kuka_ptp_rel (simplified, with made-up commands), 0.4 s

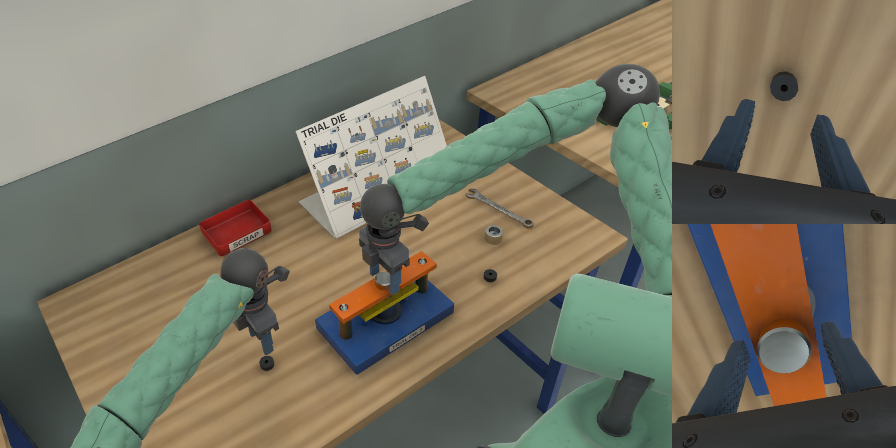R joints 123 22 -110 115 115 -72 -16, 605 66 144, 0 0 -100, -98 -18 0, 60. L joints 103 70 -95 124 -83 93 -25, 615 354 97, 0 0 -100, -98 -17 0, 48. Torso joints 497. Base. Camera -199 480 1147, 68 -27 -68, -42 -91 -7

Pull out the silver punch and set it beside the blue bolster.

R: PTP_REL {A1 -0.06, A2 -0.01, A3 -0.01, A4 -0.07, A5 0.02, A6 -0.11, A7 -0.07}
R: GRIP(0.4)
